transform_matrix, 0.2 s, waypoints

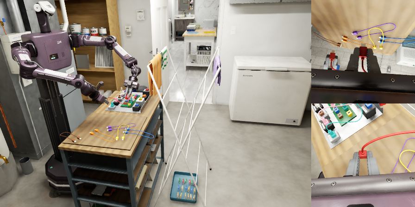R 564 30 184, -3 71 -71, 98 -12 -17, 15. L 638 174 187, 4 -66 -75, 96 22 -15, 15. Base. Camera 1687 -965 848, -52 74 -43, 83 56 -4
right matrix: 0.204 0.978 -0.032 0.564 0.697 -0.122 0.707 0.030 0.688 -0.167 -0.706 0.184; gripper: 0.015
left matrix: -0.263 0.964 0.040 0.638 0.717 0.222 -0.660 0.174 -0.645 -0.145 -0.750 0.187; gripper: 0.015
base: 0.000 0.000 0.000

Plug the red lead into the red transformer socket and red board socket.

right matrix: -0.057 0.997 -0.057 0.568 0.730 0.081 0.679 0.038 0.681 -0.003 -0.732 0.187; gripper: 0.000
left matrix: -0.067 0.996 0.062 0.647 0.731 0.091 -0.676 0.176 -0.679 0.000 -0.734 0.186; gripper: 0.000
base: 0.000 0.001 0.000
